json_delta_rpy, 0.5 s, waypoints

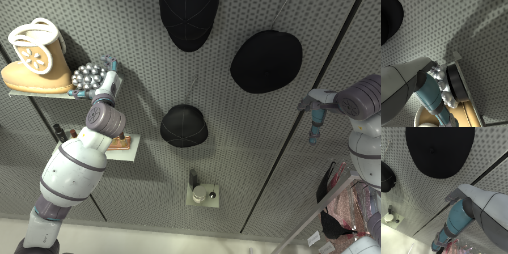R 491 -211 1878, 2 0 -100, 100 0 2, 119, tips 21 -14 152, 30 130 154, 6 130 155. L 586 534 1928, 51 86 -9, -85 48 -19, 119, tips 21 24 146, 30 -139 148, 6 -140 148. Camera -87 141 2473, 66 4 -75, 8 -100 2

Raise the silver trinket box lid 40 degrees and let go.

{"right": {"position": {"x": 1.1, "y": -1.2, "z": -0.3}, "thumb": {"thumb_x": 0.0, "thumb_y": 0.1, "thumb_z": 0.0}}, "left": {"position": {"x": 3.8, "y": 2.3, "z": -7.7}, "rotation": {"roll": 0.0, "pitch": -3.1, "yaw": -3.2}, "thumb": {"thumb_x": -0.2, "thumb_y": -10.7, "thumb_z": 4.3}, "index": {"index_x": -0.1, "index_y": 7.8, "index_z": 4.3}, "middle": {"middle_x": 0.0, "middle_y": 6.2, "middle_z": 3.5}}}
